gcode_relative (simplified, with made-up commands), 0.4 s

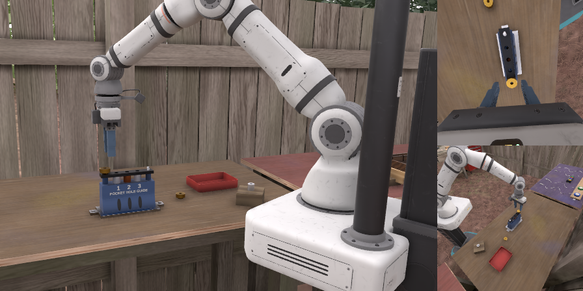R 661 155 180, -1 0 -100, -89 45 1, 46. Base. Camera -348 886 469, 63 -75 -21, -76 -65 3

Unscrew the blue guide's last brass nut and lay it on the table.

G91 G1 X2.6 Y10.3 Z-11.5 A0.2 B-0.2 C-2.1 S46.1
